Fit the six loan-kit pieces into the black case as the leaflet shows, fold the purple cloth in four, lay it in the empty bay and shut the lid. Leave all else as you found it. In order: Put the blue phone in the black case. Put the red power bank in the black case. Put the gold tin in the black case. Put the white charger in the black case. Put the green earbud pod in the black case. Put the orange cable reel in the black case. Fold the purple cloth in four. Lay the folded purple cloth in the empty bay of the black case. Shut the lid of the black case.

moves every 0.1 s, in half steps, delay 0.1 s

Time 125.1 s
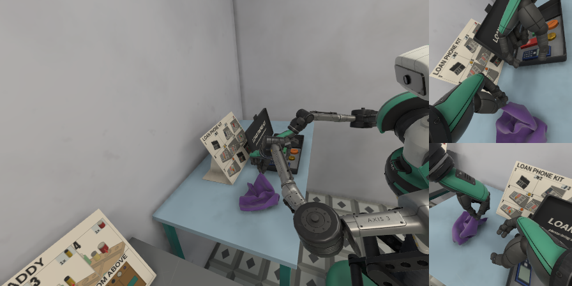C526 R558628456483590459408501539043t515519624i524576625m507576625r490540566l479539559e670608481 L536629437493600504521505402000t515458625i524453625m506447626r490457556l478458551e543599328

R475496506486508510500t499497500i501500500m500500501r500500501 L467408459504500507500e488464470
Rt500498500 L465408459504500507500e490464469
Ri500501500m500501500 L464418455503500505500e490468469
L462420454503500505500e492468469
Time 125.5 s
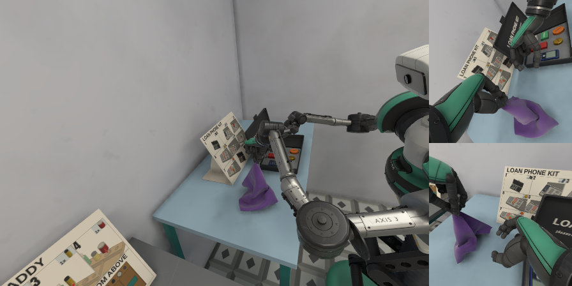C526 R550626457474582449411500546039t515520624i524574625m507574626r490540566l478539560e666611480 L529610429488599507521509403000t515458625i524453625m506447626r490457556l478458551e540591322

Rr500500499 L462424454504500507500
L462428456502500508500
L471444464501500506500
L479458474
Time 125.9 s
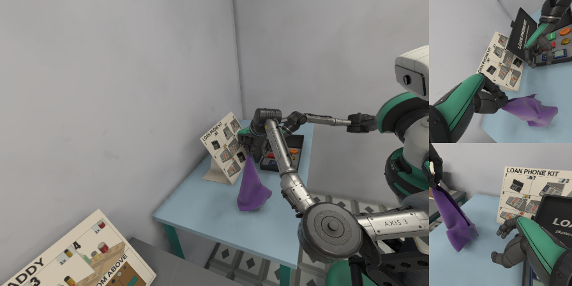C526 R550626457474582449411500546040t515519624i524574625m507574625r490540566l478539560e666612480 L521595420483598509521512403000t515458625i524453625m506447626r490457556l478458551e539585315

L488480486
hold
hold
hold
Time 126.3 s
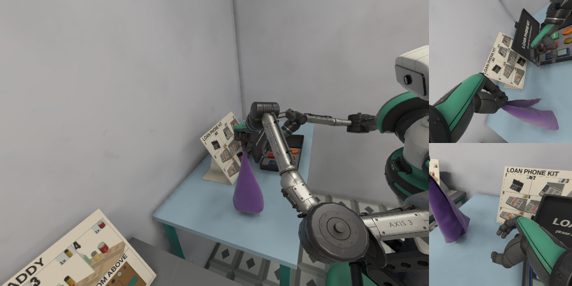C526 R550626457474582449411500546040t515519624i524574625m507574625r490540566l478539560e666612480 L518589416482598509520513403000t515457625i524452625m506447626r490457556l478458551e539583313

hold
hold
hold
hold
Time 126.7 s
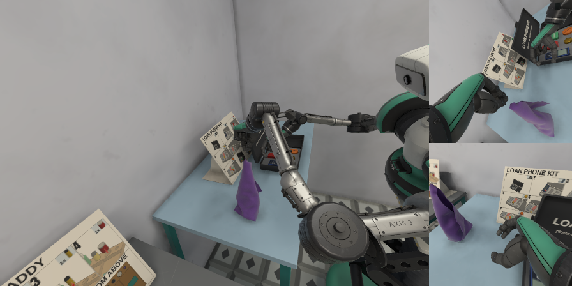C526 R550626457474582449411500546040t515519624i524574625m507574625r490540566l478539560e666612480 L518589416482598509520513403000t514456624i524452625m505450625r490457556l478458551e539583314

hold
Lt501497499i499499500m501501500r500500501l500500501
Lr500501503l501501503
Lt501494498i499501499m500503499r500502504l501502504
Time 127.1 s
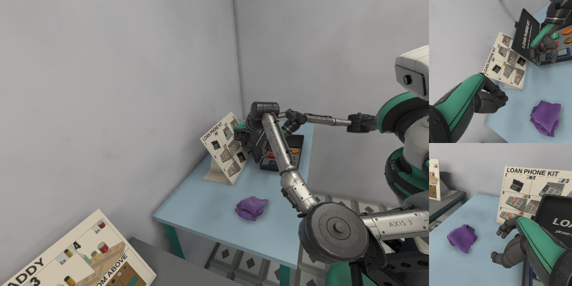C526 R550626457474582449411500546040t515519624i524574625m507574625r490540566l478539560e666612480 L518590417482598509520513403000t514456624i524451625m506449625r490457556l478458551e539583314

Li499503499m500504498r500501503
Lt501492498l500500501
Lt501492498r500499499
Lt501494498m499503498r500500499
Lt501497498i499502499m499502499r500500501l500500501
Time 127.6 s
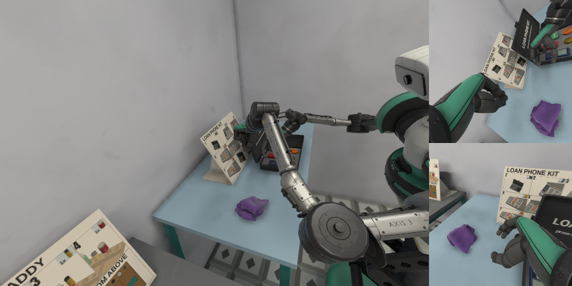C526 R550626457474582449411500546040t515519624i524574625m507574625r490540566l478539560e666612480 L518590417482598509520513403000t515456625i524450626m507449626r490458560l478460555e539583314

Lt501496498r500501502
Lt501493497i499503498m500504498
Lt502489496i499505498m500505497r500500499l501500499
Lm500506497r500500497l501499498
L502504500500504500500t502491497i499504499m500504498r500500498l500500498
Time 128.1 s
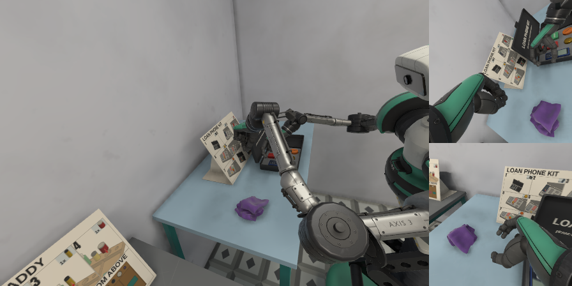C526 R550626457474582449411500546040t515519624i524574625m507574625r490540566l478539560e666612480 L518590417482598509520513403000t515456624i524450625m506449625r490459561l478460555e539583314

L504516501500512500500t501502499i500495500m500495499r500500501l500500501
L509534502500522498500t500517501i501484501m500485500r500501505l500500503
L513558503497536495500t500524501i501479501m500482501r500501504l500501505
L517578504496552493500i500483500m500483501r500500502
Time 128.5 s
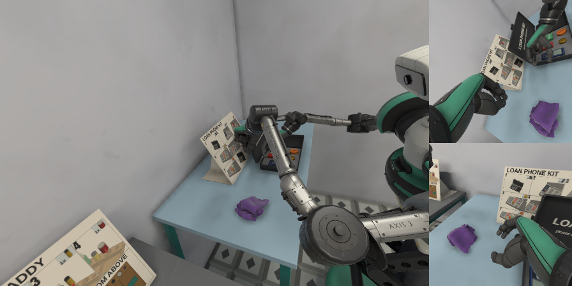C526 R550626457474582449411500546040t515519624i524574625m507574625r490540566l478539560e666612480 L519593417483598511513513402001t515460624i524445625m506444624r490459561l478460555e539586313

L522596507494562491500i499490499r500500502l501501503
L525604508494568491500
L527606510492570494500r500500502
L527606510492570494500e510532549
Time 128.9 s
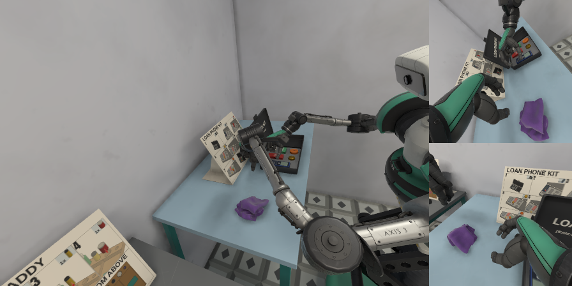C526 R550626457474582449411500546040t515519624i524574625m507574625r490540566l478539560e666612480 L524611418493599511473509404038t515480625i524427625m506427625r490460565l479461560e541595316

L527606510490570494500e513524561
L527602508491568496500e517520568
L525592508493562498500e519516569
L522578507494552499500
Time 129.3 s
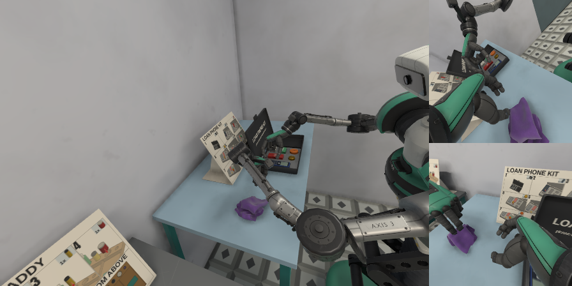C526 R550626457474582449411500546040t515519624i524574625m507574625r490540566l478539560e666612480 L529633420501600506432505427039t515480625i524426625m506427625r490460566l479461560e543601327

L516556504494538501500
L509532504496524501500
L504514501
hold
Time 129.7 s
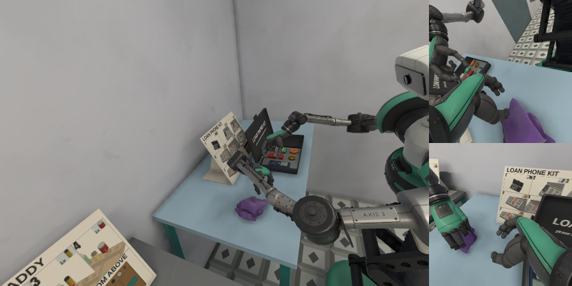C526 R550626457474582449411500546040t515519624i524574625m507574625r490540566l478539560e666612480 L532645421503600502414503450039t515480625i524426625m506427625r490460566l479461560e546602338

hold
hold
hold
L500510500t500497499m500501499
L502524500t500499500i500501500m500501500
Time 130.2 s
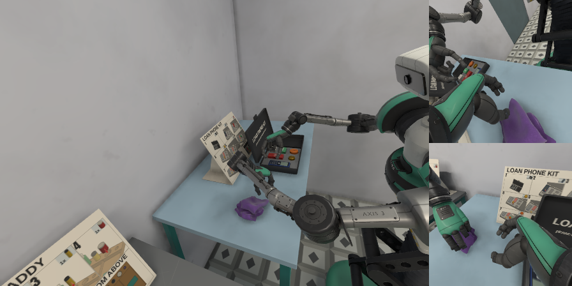C526 R550626457474582449411500546040t515519624i524574625m507574625r490540566l478539560e666612480 L533646421502600501413503450039t515480625i524426625m506427625r490460566l479461560e546602338

L504544499t500499500
L506554501500498500500
L506558501i500501500
L504550499
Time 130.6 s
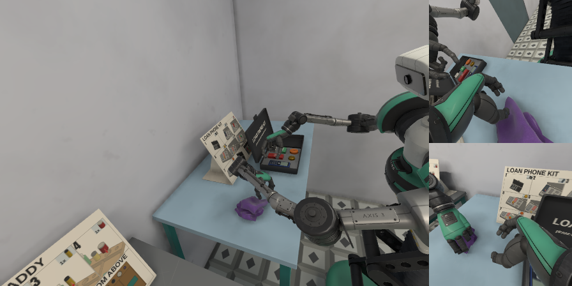C526 R550626457474582449411500546040t515519624i524574625m507574625r490540566l478539560e666612480 L533654421503600501413503450037t515479624i524427625m506427625r490460566l479461560e548606338

L501542498
L500530498
L500518500
hold
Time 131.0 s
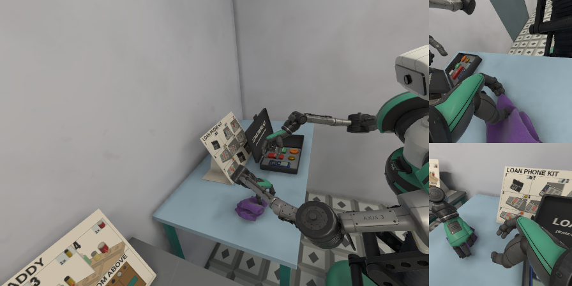C526 R550626457474582449411500546040t515519624i524574625m507574625r490540566l478539560e666612480 L534662421502600501414503450036t515479624i524428625m506427625r490460566l479461560e549609339

hold
hold
L500506500t500498500i500502500m500503500
L500502500t499496500i500504500m500505500
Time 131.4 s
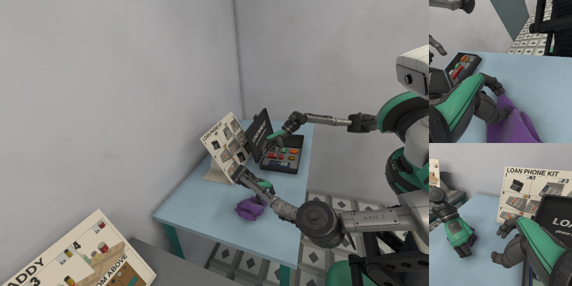C526 R551626457474582449411500546040t515519624i524574625m507574625r490540566l478539560e666612480 L534662421502600501414502450036t516479624i524428625m506427625r490460566l479461560e550609339

Li500504500m500505500
L502502500t500496500i500504500m500505500
Lt500496500i500504500m500505500
Lt500496500i500504500m500505500
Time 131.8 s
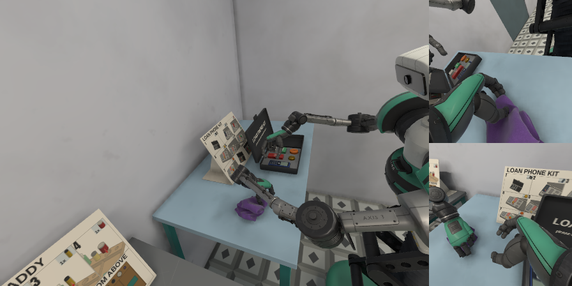C526 R550626457474582449411500546040t515519624i524574625m507574625r490540566l478539560e666612480 L533662421502600501414502450028t515476624i524432625m506433625r490460566l479461560e549609339

Lt500495500i500504500m500505500
Lt500495500i500504500m500506500
Lt500495500i500504500m500506500
Lt500495500i500505500m500506500
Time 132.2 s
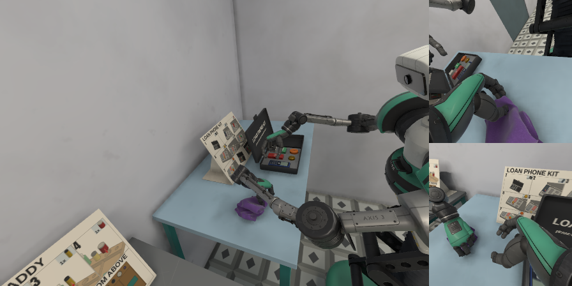C526 R550626457474582449411500546040t515519624i524574625m507574625r490540566l478539560e666612480 L534662421502600501414502450018t515472624i524437625m506440626r490460566l479461560e549609339

Lt500495500i500505500m500506500
Lt500494500i500505500m500506500
Lt500494500i500505500m500506500
Lt500494499i500505500m500506499
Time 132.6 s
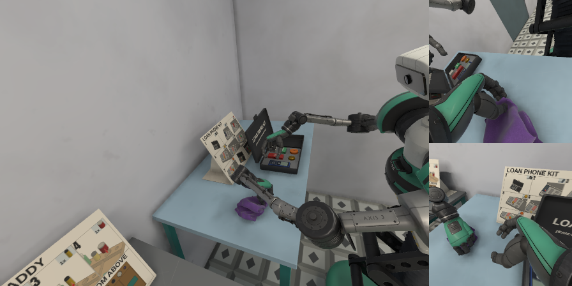C526 R550626457474582449411500546040t515519624i524574625m507574625r490540566l478539560e666612480 L534662421502600501414502450007t515467625i524443625m506447626r490460566l479461560e549609339

Lt500494499i500505500
L500500500t500498499i499506499
L500490500i499507499
L500476500t501494498i499503499m499504498
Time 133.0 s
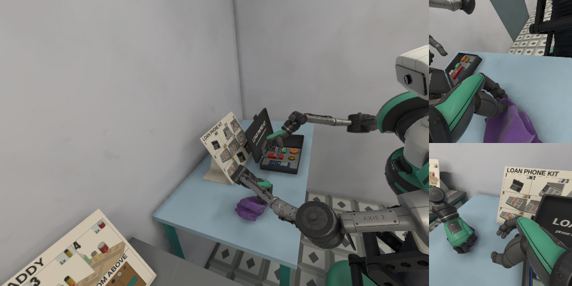C526 R550626457474582449411500546040t515519624i524574625m507574625r490540566l478539560e666612480 L534662421502600501414503450001t515465625i525448626m507450626r490460566l479461560e549609339

L500458500t501489497i498503498m499505497r500500499l500500498e490482492
L500450498t502484496i498505498m499507497r500500497e487478491
L500456498l500500497
L500470500r500500497
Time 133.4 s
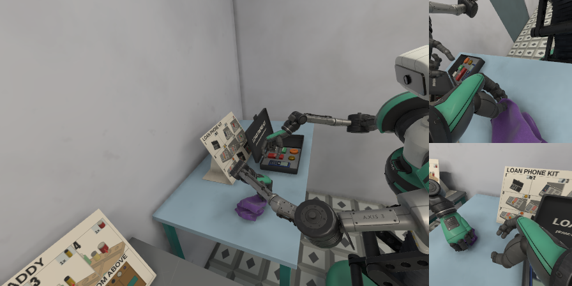C526 R550626457474582449411500546040t515519624i524574625m507574625r490540566l478539560e666612480 L534655421502600501414503450000t515465625i524449625m507451626r490460564l479461558e548606338

L500484502t502485495r500500497l501500497
Li498507497m499508495r500500497
Lr500500497l501499498
Lt501484495r500500497l500500498
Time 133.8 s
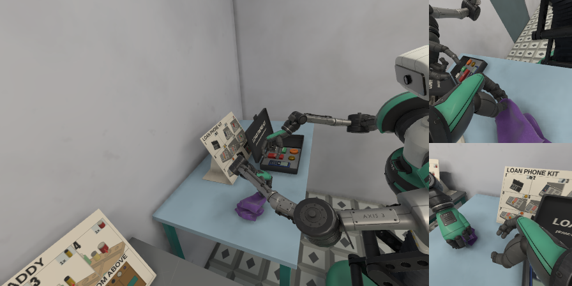C526 R550626457474582449411500546040t515519624i524574625m507574625r490540566l478539560e666612480 L534651421502600501414503450000t515465625i524449626m507451626r491460561l479461555e547605338

Li498506498m498508496l500500498
Lr499499498l500500498
hold
Ll500499499
L500496498500496500500r500499499
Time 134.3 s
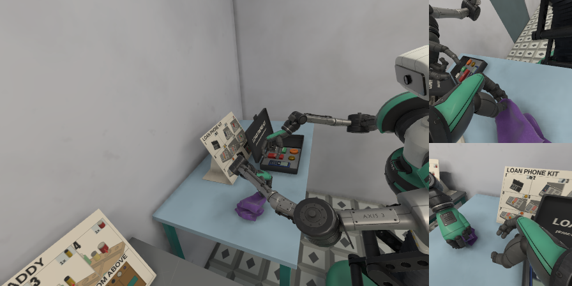C526 R550626457474582449411500546040t515519624i524574625m507574625r490540566l478539560e666612480 L534651421502600501414503450000t514465625i524449626m506451626r490460557l479460552e547605338

L498482499500486502500l500499499
L495464497503472503500r500498499l500499499
L491440496503454505500
L488422495503440505500
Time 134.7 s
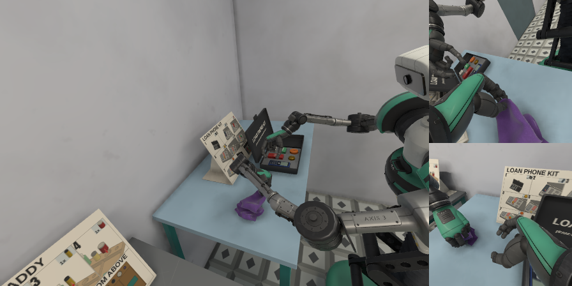C526 R550626457474582449411500546040t515519624i524574625m507574625r490540566l478539560e666612480 L533648421501600502419502442000t514465625i524449626m506451626r490458556l478459551e546605334

L486410495506430507500
L484406496506426507500e483468432
L482404494506424507500
L480404495505424505500
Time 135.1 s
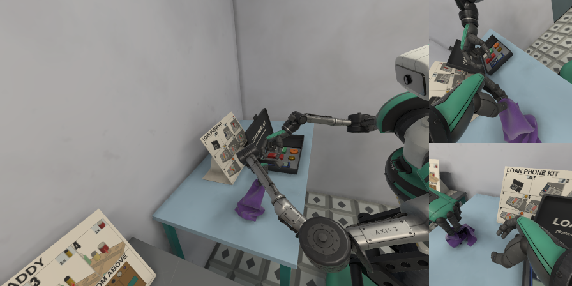C526 R550626457474582449411500546040t515519624i524574625m507574625r490540566l478539560e666612480 L530631420495600505453502411000t514465625i524449626m506450626r490457556l478458551e542601320

L478408493509424504500
L476410494513424503500
L475412492515424502500
L475414492515424501500
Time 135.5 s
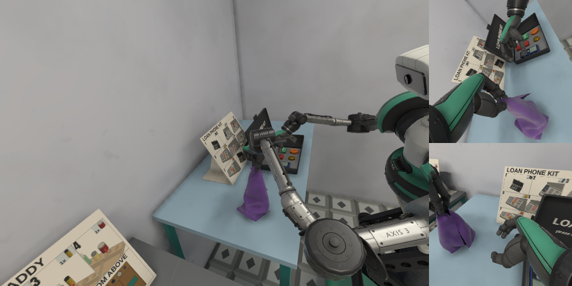C526 R550626457474582449411500546040t515519624i524574625m507574625r490540566l478539560e666611480 L526612419489599507505507400000t514465625i524450626m506450627r490457556l478458551e540593312

L475416492513426501500
L476422494513432501500
L480438495509446502500
L486458495506462501500
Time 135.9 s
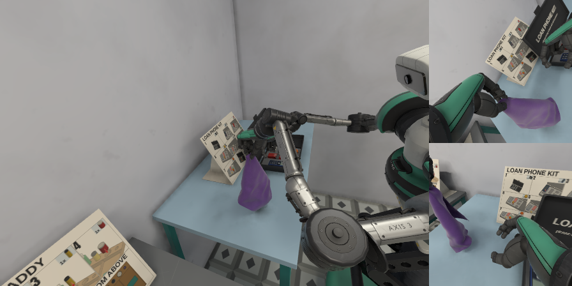C526 R550626457474582449411500546040t515519624i524574625m507574625r490540566l478539560e666611480 L520595417484598510552517416000t513465625i524450626m506450627r490457556l478458551e539586313

L493480498
L498494500500494500500
hold
hold
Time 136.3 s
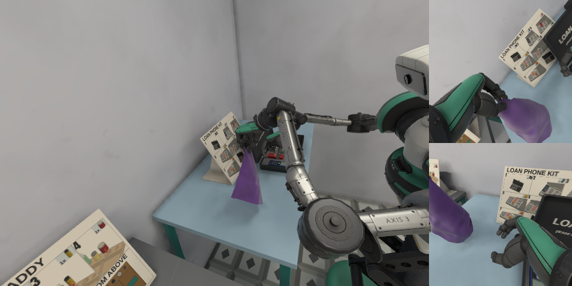C526 R550626457474582449411500546040t515519624i524574625m507574625r490540566l478539560e666611480 L518589417482598510566520427000t513465625i524450626m506450627r490457556l478458551e539583316

hold
hold
hold
hold
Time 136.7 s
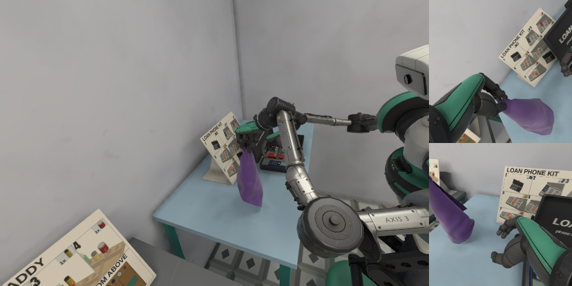C526 R550626457474582449411500546040t515519624i524574625m507574625r490540566l478539560e666611480 L518589417482598510566520427000t513465625i524450626m506450627r490457556l478458551e539583316

hold
hold
hold
hold
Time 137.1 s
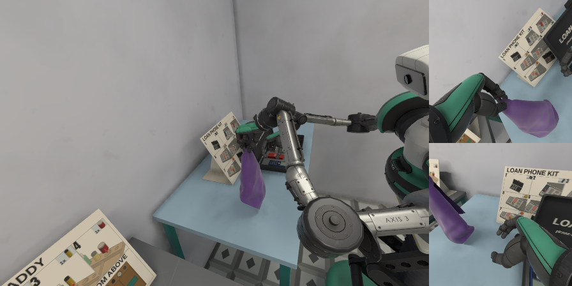C526 R550626457474582449411500546040t515519624i524574625m507574625r490540566l478539560e666611480 L518589417482598510566520427000t513465625i524450626m506450627r490457556l478458551e539583316

hold
hold
hold
hold
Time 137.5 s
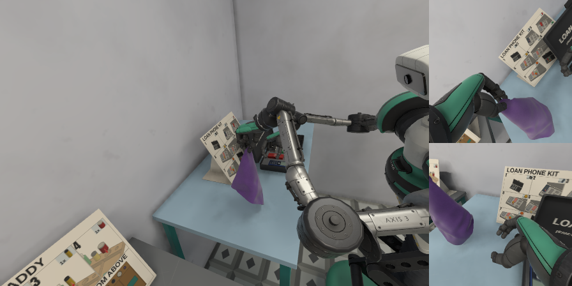C526 R550626457474582449411500546040t515519624i524574625m507574625r490540566l478539560e666611480 L518589417482598510566519427000t513465625i524450626m506450627r490457556l478458551e539583316

hold
hold
hold
hold
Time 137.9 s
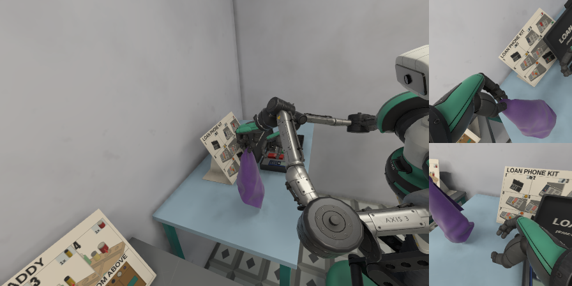C526 R550626457474582449411500546040t515519624i524574625m507574625r490540566l478539560e666611480 L518589417482598510566519427000t513465625i524450626m506450627r490457556l478458551e539583316

hold
hold
hold
hold
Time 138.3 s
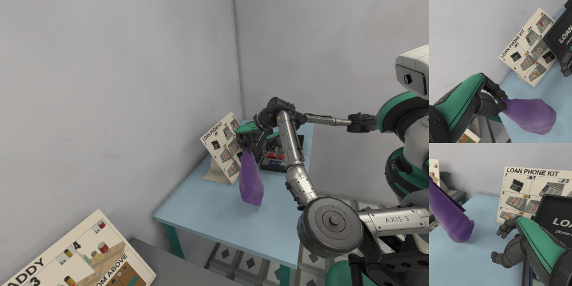C526 R550626457474582449411500546040t515519624i524574625m507574625r490540566l478539560e666611480 L518589417482598510566520427000t513465625i524450626m506450627r490457556l478458551e539583316

hold
hold
hold
hold
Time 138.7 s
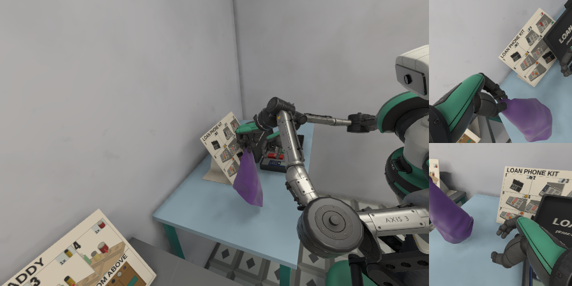C526 R550626457474582449411500546040t515519624i524574625m507574625r490540566l478539560e666611480 L518589417482598510566520427000t513465625i524450626m506450627r490457556l478458551e539583316

hold
hold
hold
hold
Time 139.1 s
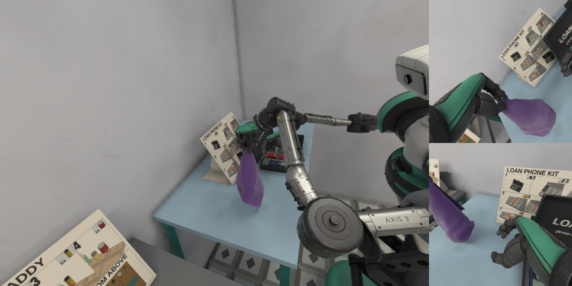C526 R550626457474582449411500546040t515519624i524574625m507574625r490540566l478539560e666611480 L518589417482598510566519427000t513465625i524450626m506450627r490457556l478458551e539583316

hold
hold
hold
hold
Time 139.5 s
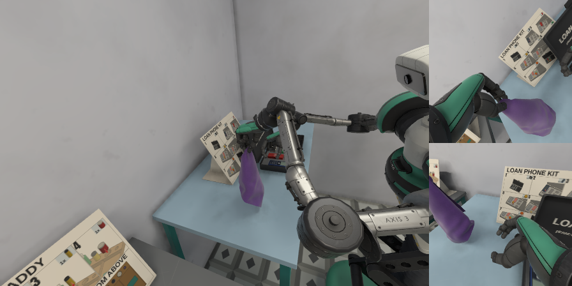C526 R550626457474582449411500546040t515519624i524574625m507574625r490540566l478539560e666611480 L518589417482598510566519427000t513465625i524450626m506450627r490457556l478458551e539583316

hold
hold
hold
hold
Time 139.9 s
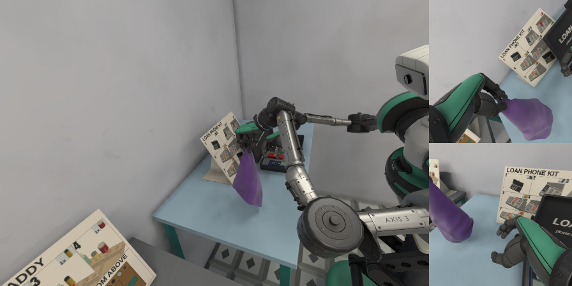C526 R550626457474582449411500546040t515519624i524574625m507574625r490540566l478539560e666611480 L518589417482598510566519427000t513465625i524450626m506450627r490457556l478458551e539583316

hold
hold
hold
hold
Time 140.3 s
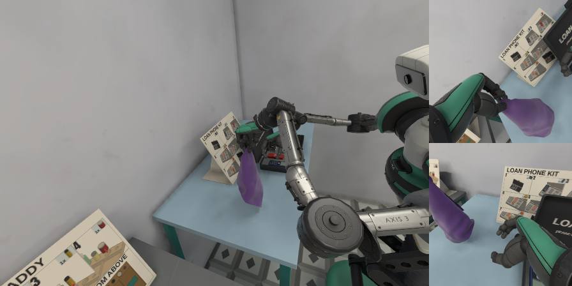C526 R550626457474582449411500546040t515519624i524574625m507574625r490540566l478539560e666611480 L518589417482598510566519427000t513465625i524450626m506450627r490457556l478458551e539583316

hold
hold
hold
hold
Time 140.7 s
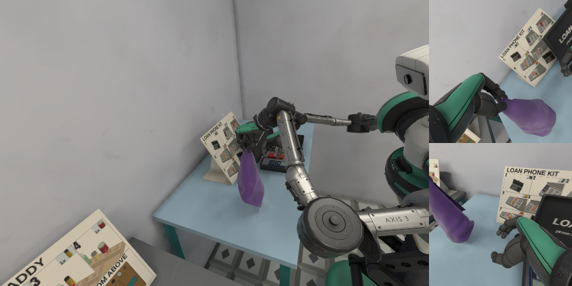C526 R550626457474582449411500546040t515519624i524574625m507574625r490540566l478539560e666611480 L518589417482598510566519427000t513465625i524450626m506450627r490457556l478458551e539583316

L500500500498510500500
L500500500497522503500e499496488
L500500498493540504500
L500498498491556504500
